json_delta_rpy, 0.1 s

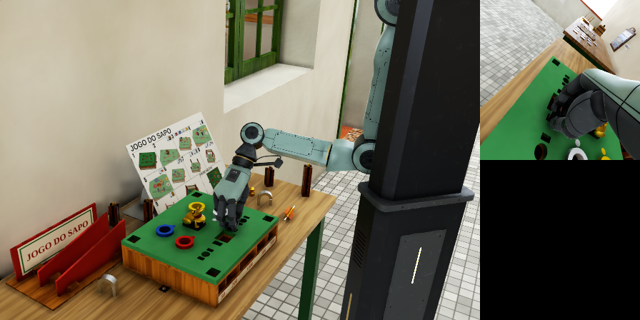R 166 376 119, -2 2 -100, -67 74 3, 8, tips 20 42 148, 31 68 149, 8 70 149, -14 52 67. Base. Camera -943 705 857, 87 -27 -42, -28 -96 4

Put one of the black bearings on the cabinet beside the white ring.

{"arm": {"position": {"x": -0.2, "y": -0.2, "z": -2.2}, "grip": 0.00}}
